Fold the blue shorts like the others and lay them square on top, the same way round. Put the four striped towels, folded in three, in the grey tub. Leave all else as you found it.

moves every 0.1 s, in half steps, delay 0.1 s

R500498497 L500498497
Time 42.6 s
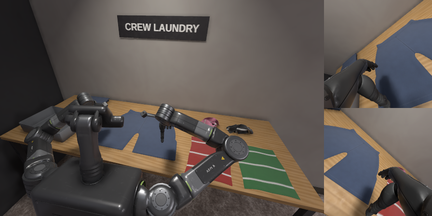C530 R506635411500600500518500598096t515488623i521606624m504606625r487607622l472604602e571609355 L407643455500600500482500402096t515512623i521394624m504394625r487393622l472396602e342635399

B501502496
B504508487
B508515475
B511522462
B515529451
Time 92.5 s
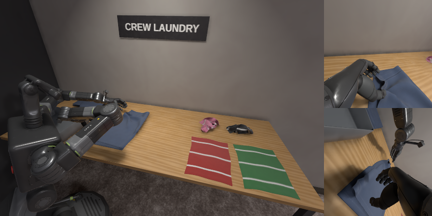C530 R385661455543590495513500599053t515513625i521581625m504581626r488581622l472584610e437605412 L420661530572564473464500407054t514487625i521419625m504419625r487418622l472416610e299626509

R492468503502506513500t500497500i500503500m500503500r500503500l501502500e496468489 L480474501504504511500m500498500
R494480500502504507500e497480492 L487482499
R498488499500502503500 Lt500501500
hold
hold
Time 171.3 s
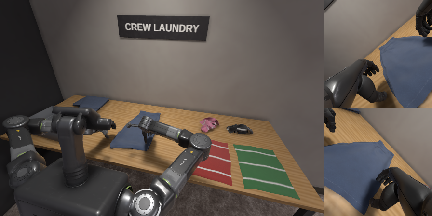C530 R478668440500600501501499600055t515512624i521582626m504582625r488582621l472586610e545620370 L417666450511595530467532411063t515492625i521414625m504415625r488414622l472411609e326616395

R506484539499494502500t500495500i500505500m500505500r500506500l501503500 L535488536489508504500t500502500i500498500m500497500r500497500l500498499
R507488546497492503500t500499500i500499500m500501500r500501500 L543492542486510504500t500501500i500499500m500499501r500499500l500499500
R509490553497492503500t500495500i500505500m500505500r500505500l500503499 L552492553483512504500t500503500i500497500m500497501r500498500l500498499
R510490562499490504500t500500501i500501500m500499500r500499500l500501500 L559494557482514505500t500501500i500499500m500500501r500499500l500498499
R512490569499488504500t500495500i500505500m500504500r500504500l499503499 L567494563481516507500t500503500i500497500m500498500r500497500l500497499
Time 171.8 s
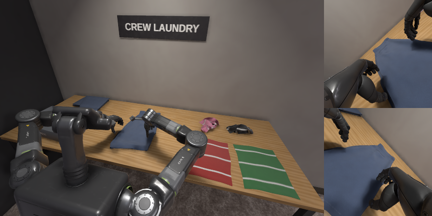C530 R480665452498600498495501600064t515507624i521586625m504587625r488587622l473589609e541619373 L428664461510598516458519411068t515495625i521411625m504411626r488411622l472410609e337611403

R512492574499488504500t499500500i500501500m501500500r499500500l500501500 L576494569481518507500t500501500i500499500m500499500r500499500l500499500e598488546
R509494572499488504500t500496500i500504500m500504500r500504500l500503499 L577494567480516504500t500503500i500498500m500497499r500498500l500498499e608494544
R509496566499490504500t500499500i500501500m500501500r500501500l501500500 L572494560482514505500t500501500m500499500r500499500
R508496552499492502500t500497500i500502500m500503500r500503500l500502499 L557498547486512504500t500502500i500498500m500498500r500498500
R507496538499494502500i500501500 L545498534490510502500i500499500
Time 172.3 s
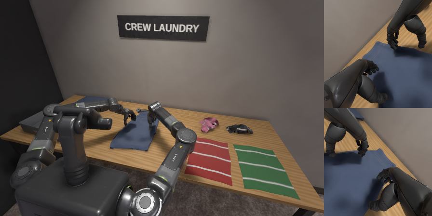C530 R482664470494600495484504599071t515504624i521590625m504589625r487590622l473591608e531621380 L446663477505600497445500416073t515497625i521409625m504409625r488409622l473410609e362609414

R503496521t500499500 L527498521493506502500
R502498507502498501500
R500498500
hold
hold
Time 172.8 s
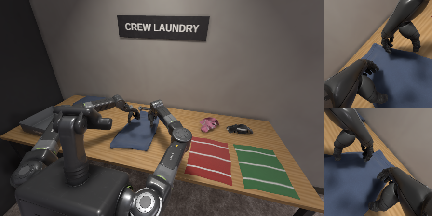C530 R483663475493600495481504598073t515503624i521590625m504591625r487591622l473590609e525622383 L451663481503600493442496419075t515498625i521408625m504408626r488408622l473410609e373612416

hold
L501498498
L500498497
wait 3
B503500500
B511500501
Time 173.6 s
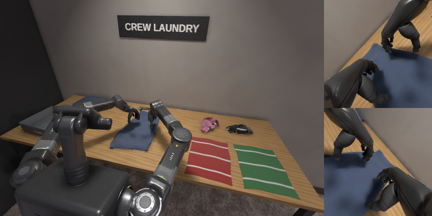C530 R483663475493600495481504598073t515503624i521590625m504591625r487591622l473590609e525622383 L451663481504600493442496419075t515498625i521408625m504408626r488408622l473410609e373612416

L500500500 B521500502
B530500502
B539501502
B546501503
B550501504
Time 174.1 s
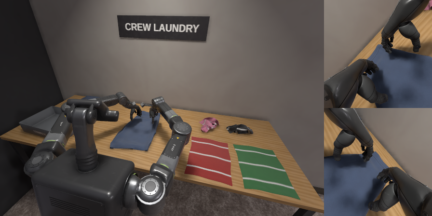C530 R486664490493600495481504598073t515503624i521590625m504591625r487591622l473590609e527622396 L454664496504600493443496418075t515498625i521408625m504408626r488408622l473410609e376612429

B552500504
B551500503
B548501503
B542501503
B537500503
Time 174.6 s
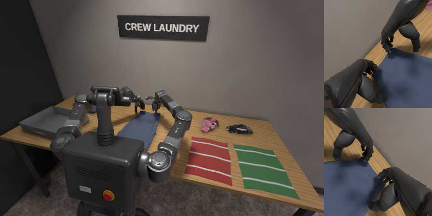C530 R490664518493600495479504598073t515503624i521590625m504591625r487591622l473590609e533622423 L457664523504600493444496417075t515498625i521408625m504408626r488408622l473410609e380612454

B528500502
B518500501
hold
hold
L500496494
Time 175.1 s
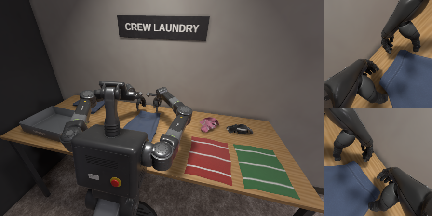C530 R491664528494600495479504598073t515503624i521590625m504591625r487591622l473590609e536622437 L459664534504600493444496417075t515498625i521408625m504408626r488408622l473410609e381611467

hold
hold
hold
hold
hold
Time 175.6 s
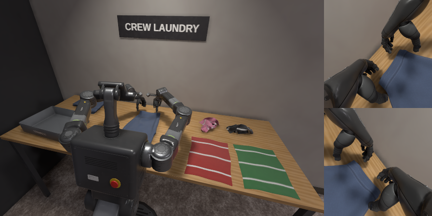C530 R491664528494600495479504598073t515503624i521590625m504591625r487591622l473590609e536622437 L459664534504600493444496417075t515498625i521408625m504408626r488408622l473410609e382612466

hold
hold
hold
R500502500 L506502500
R500508503502502501500 L509508502501502498500
R499516507 L514516505500504497500
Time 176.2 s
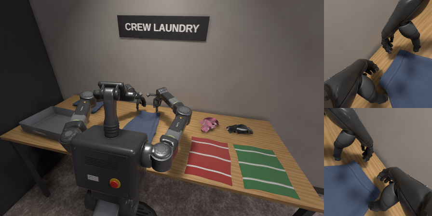C530 R491664528494600495479504598073t515503624i521590625m504591625r487591622l473590609e535622437 L459664534504600493444496417075t515498625i521408625m504408626r488408622l473410609e382612467

R501522508500502503500 L516522506500504497500
R499530510500504503500 L518530507500504497500
R502536510500504503500 L515534508500504497500
R500540506 L510538504
R502540501 L506538500
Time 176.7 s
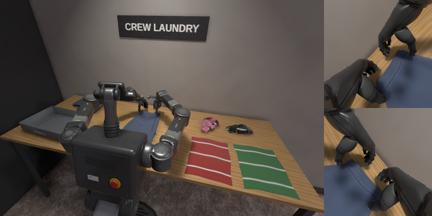C530 R491671531491600495481503598073t515503624i521590625m504591625r487591622l473590609e533626438 L463671536506600492441497419075t515498625i521408625m504408626r488408622l473410609e386618468

R500536497 L501536498
R500528497 L500530497
R500522497 L500522497
R500516497 L500516497
L500510497
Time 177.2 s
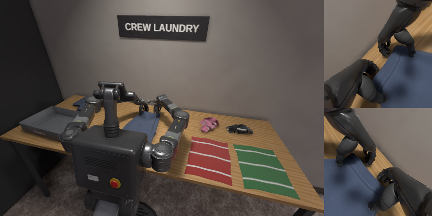C530 R491680532491600496481503598073t515503624i521590625m504591625r487591622l473590609e533631438 L464680536506600492441498419075t515498625i521408625m504408625r488408622l473410609e387623468

Lt501500500
Rm500500501
hold
Rt501500500 Lt501499500
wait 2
Rt500503500i500499500m500499500r500495500l499499500 L498508496t501498500i500502500m500501500r500505500l499500500
R501508493t500508500i500496500m500498500r500494500l499497500 L497508495t501493500i500504500m500502500r500507500l499502500
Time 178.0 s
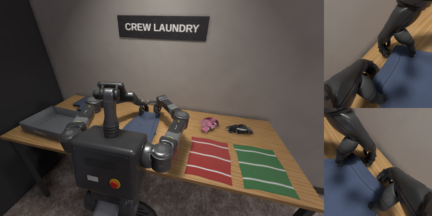C530 R491680532491600496481502598073t515502624i521590625m504591625r487591622l473590609e533631438 L464680536507600493441498419076t514499624i521408625m504409625r488408622l473410609e388623469

Rt501515500i500492500m500496500r500494500l499498500 L495508493t501485500i500508500m500505500l499502500
R501508490t502525498i500487500m500491500l499500499 L495508490t501474499i500513500m500509500r500504500l500501499e496496499
R501508490t501526498i500488500m500489500r500496500l499500499 Lt501474498i500513500m500511500r500504500l500501499
R501508493t501521497i500490499m500490500r500493500l499497498 L497508495t501478497i500511499m500510500r500507500l499503499
R502508494t500508499m500492500r500490500l499493498 L497508495t501491499m500508500r500510500l499507498
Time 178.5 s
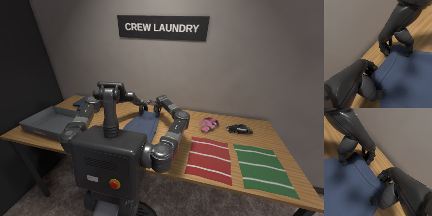C530 R491680530491600496481502598046t516520624i521578625m504584625r487584622l473582611e534631437 L463680535506600493441498419048t515482624i521422625m504416625r488416622l474417611e387622468

Rt500496501i500498500m500494501r500489500l500492498 L495508493t500502501i500502500m500506501r500511500l499508498
R504506493i500501500r500494500 L495506493t500505501i500499500r500506500
R504506490t499491502i500503501m500499501r500501500l500502500 L494508492t499509502i500497501m500500501r500499500l500498500
R504508490t499491501i500503500r500505500l500505500 L495508490t499509501i500496500r500495500l500495500
R504508490t499491501i500503500m500501500r500505500l500506500 L494508489t499509501m500499500r500494500l500494500
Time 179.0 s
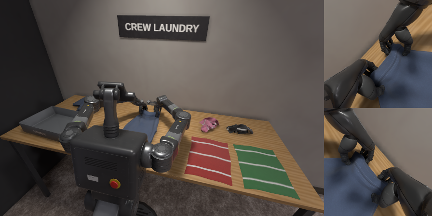C530 R491680530491600496481502598036t516525623i521574625m504577625r487572622l473574609e536631437 L463680535507600493441498419036t516475623i521426625m504423625r488427622l472426609e385622468

R502508489t499494501i500499500m500498500r500501500l500501500 Lt499506501i500501500m500502500r500499500l500499500
Rt499495501 L494508492t500505501i500501500m500503500
R502508491t500498500i500499500m500498500r500496500l500496500 L494508492t500501500i500504500m500505500r500504500l500503500
R504508490497500500500t500506500i500497500m500499500r500495500l500495500 L492508491t500493499m500501500r500505500l500504500
R502508489t501515497i500492499m500496499 L494508492499500502500t501483497i500508499m500503499l500504500
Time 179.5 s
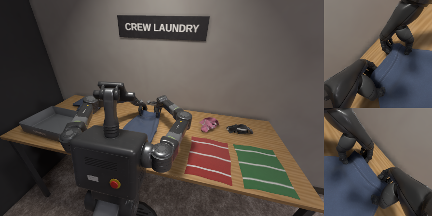C530 R491680528491600496481502598040t515521624i521576625m504577625r487576622l472578609e537631436 L462680533506600493441498419041t515480624i521424625m504424625r488424622l472422609e384621468

R502508489t502523494i499487498m500493499 L494508492t502474493i500513497m500506498r500503500l500503500
R502508491t503529489i499484496m500490498r500498500l500498500 L495508493t503471490i499516496m500509498r500503500l500503500
R504506493t502521493i499487497m500491499r500496500l500496500 L495506493499500502500t502479492i499513497m500508499r500504500l500504500
Rt500507498i500492498r500495500l500495500 Lt500493498i499508499r500505500l500505500
R504504493t499499502i500495499m500496500r500495500l500495500 L494504495t499501502i500506500m500502501r500505500l500505500
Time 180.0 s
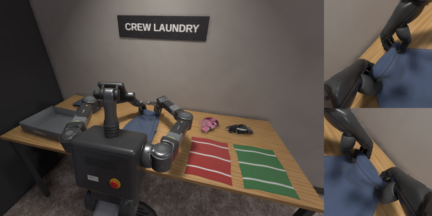C530 R491680527491599496481503598007t517546618i520565624m504569624r487570622l472572609e538631436 L461680532506600492441497420006t517454618i521434623m504432623r488429622l472428609e382621468

Rt499495503i500496500r500496500l500495500 Lt499504503i500505500r500505500l500505500
Rt499495503i500497500r500497500 Lt499504502i500504500m500501501r500504500l500504500
Rt499495502m500498500r500498500 Lt499504502i500503500r500504500l500504500
R504504495t500503499i500494498m500496499r500498500l500498500 L495504496t500498500i500506499m500503500
Rt500508497i500491498m500495499 Lt500496499r500502500
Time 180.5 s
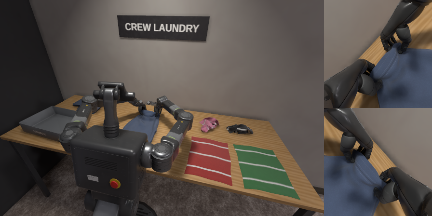C530 R491680526491599496481503598010t517542621i521565625m504568624r487565622l472566609e539631435 L461680532506600492441497420009t516458621i521435625m504434624r488436622l472434609e382621468

Rt501517493i499487496m500493498 Lt501487495i499511497m500505499r500502500l500501500
R503502497498502499500t502520491i499485496m500492498r500499500 Lt502482492i499514496m500507498r500502500l500501500
Rt502520490i499485495m500491498r500498500l500499500 L496502499499500502500t502479490i499516495m500507498l500502500
R505502497t502519490i500484495 Lt502479489i499517494m500507497r500502500
Rt502520490i500482494m500492498r500497500l500498500 L496502499499500502500t502479489i499518494m500507498r500502500l500502500
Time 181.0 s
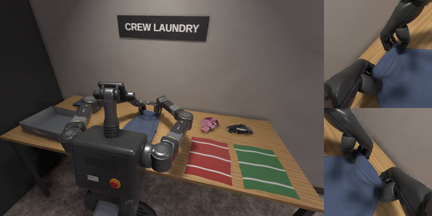C530 R491680526491599495482503598004t517545620i520564625m504564624r487563622l472564609e539631435 L461680532506599492441497420003t517455621i521437625m504438624r487439622l472437609e382621468

Rl500498500 Lr500502500
Rm500492497r500498500 Lm501507498r500502500
Rt502520489i499481493m500491497r500498500l500498500 Lt502478488i499519493m501508497r500502500l500502500
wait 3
Rt501521489
R503502497
Rm500491497r500499500l501499500 Lm500508497
Ri498480493
hold
Rr500498499 Lt502477488r500501499
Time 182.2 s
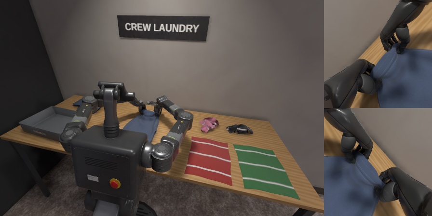C530 R491680526491599495482503598002t518546620i521564625m504562625r487559622l473559609e539630435 L461680532506599491440497420002t517455621i521437625m504439625r487442622l472441609e382621468

L494502498
Li499520493
Lr500501500
hold
R504500495 L494500498m500509497l500501500
R504496493 L494496495500500500500
R503490487503500500500t502522489 L494488489503500500500
R502482483506500500500m500491496 L493480483504500498500t502476487r500501500
R501472477507500501500t502522488l500499500 L491472479505500497500i499521492
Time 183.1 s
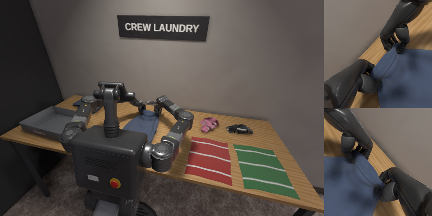C530 R491679526491599496481502598002t518546620i521564625m504562625r487558622l473559609e540630435 L461679531506599492440497420002t517455621i521437625m504440625r487443622l472442609e381620467

R500466473507500501500i499479492m501490496 L491466476508498497500
R500462473510500501500r500499500 L491462474510498495500r500501500e470474489
R500462473510502501500 L491460474510500495500t502476487m501509496e471472488
R500464473510502501500 L491464476507500495500
R500468476507500501500r500499500 L493470478505500497500
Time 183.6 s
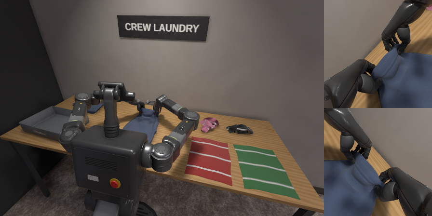C530 R490671520490599504482494598002t518547621i522564626m505562625r487557622l473558609e547626431 L460671525511599499441506420001t517454621i522437625m504440625r487444622l472442609e373614465

R500476482504500501500 L495476482505500497500l501501500
R501480487503500500500 L495480488
R502486491503500500500 L495486493
L495492496
hold
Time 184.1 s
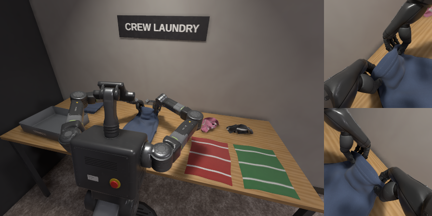C530 R490666516490599508482490598001t518547621i522564626m505562625r487557622l473558609e551624428 L459666522513599503441510420001t517454621i522437626m504440625r487444622l473443609e369612463

L497498497
hold
hold
R501494493 L495492493503498500500
R499488486501500498500 L495488488
R498480477 L494480479503498503500
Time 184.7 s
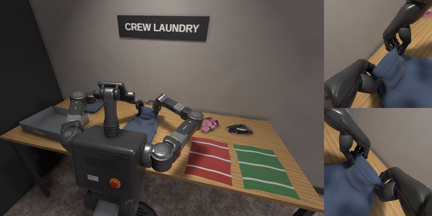C530 R489665516489599509481489598001t518547621i522564626m505562625r487557622l473558609e551624428 L459665521514599504441511420001t517454621i522437626m504440625r487444622l473443609e368611463

R498474472503500497500 L492474472503498503500
R497468463504498495500 L491468465503496503500
R494462458504498495500 L490462460504496501500
R494460455503498497500 L491460458506496502500
R496460456503498497500 L491460458506496502500e483470486
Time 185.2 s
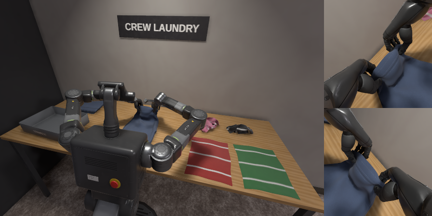C530 R488658507492599512480487597001t518547621i522564626m505562625r487557622l473558609e555620425 L457658513512599507443513419001t517454621i522437626m504440625r487444622l473443609e364607460

R496460456503498497500 L493460457
R496458456503500497500 L491460455503498503500
R494458455503500497500 L490460457504498501500
R494460455503500497500 L490460457504498501500
R496460456504500498500 L490460457504498501500
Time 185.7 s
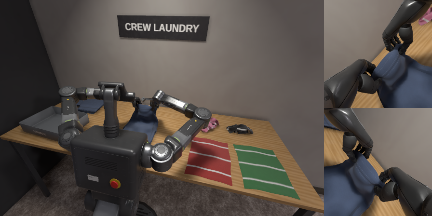C530 R486648497494599514478485596001t518547621i522564626m505562625r487557622l473558609e558615421 L455648502511599512445516418001t517454621i522437626m504440625r487444622l473443609e360601456

R496458456504500498500 L491460458
R496460456504500498500 L493458457503500500500
R496460456 L491458455504500501500e489476482
R497458455501500498500 L491458455504498501500e490472481
R497458455504500498500 L491460458503498500500e489478482
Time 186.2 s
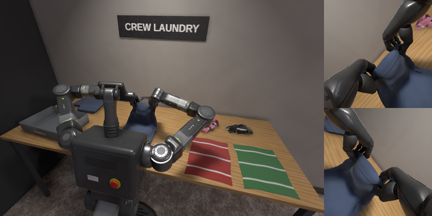C530 R484640487495598518478482596001t518547620i522564626m505562625r487557622l473558609e561610417 L454639493511598515445519419001t517454621i522437626m504440625r487444622l473443609e356596452

R497460455504500498500 L491462458503500500500e490478481
R496460456503500500500 L491460458503500500500e487480481
R496462462503500500500 L492462461503500500500
R496468468 L494468468503500500500
R498476475501500498500 L495478475
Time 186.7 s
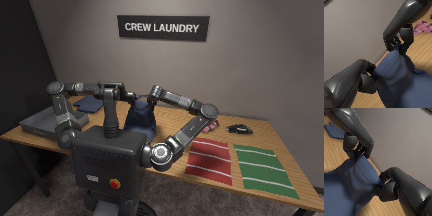C530 R483629476496598521477478595001t518547620i522564626m505562625r487557622l473558609e562605413 L452629482512598518445522419001t517454621i522437626m504440625r487444622l473443609e353590447

R500482482 L496482483
L496490489
L497494495
R503496497
hold
hold
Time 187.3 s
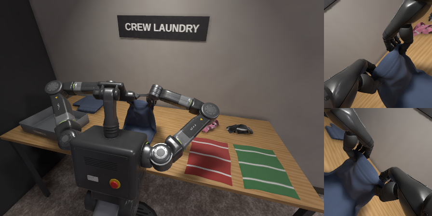C530 R482627473496598522477478595001t518547620i522564626m505562625r487557622l473558609e562603412 L451627479512598518445522419001t517454621i522437626m504440625r487444622l473443609e353589446

hold
R503496500 L499498502 B499500500
R503496503 L500498503 B498500500
R505498504 L499498504 B497500500
R503498505 L499496507 B496500500
R503498508 L499496510 B495500500
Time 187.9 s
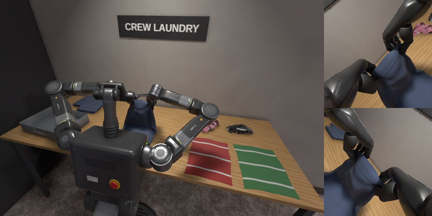C530 R482627473496598522477478595001t518547620i522564626m505562625r487557622l473558609e562603411 L452627479512598518445522419001t517454621i522437626m504440625r487444622l473443609e353589446

R505496510 L501498511 B494500501
R507498514 L502498513 B493500501
R508498515500502500500e500498497 L502498515 B492500500
R507498517 L504498517 B491500500
R508496518 L504498520 B490499501
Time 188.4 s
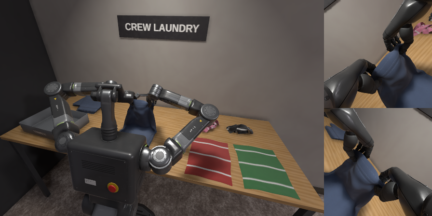C530 R482627473496598521478478595001t518547620i522564626m505562625r487557622l473558609e561603408 L451626479512598518445522419001t517454621i522437626m504440625r487444622l473443609e353589443

R507496519 L503498521 B489499501
R509496521 L504496522 B488500501
R507498525 L505498525e509498505 B487500500
R507498525 L503498527 B487500500
R509498526 L506496527503502500500 B486500501
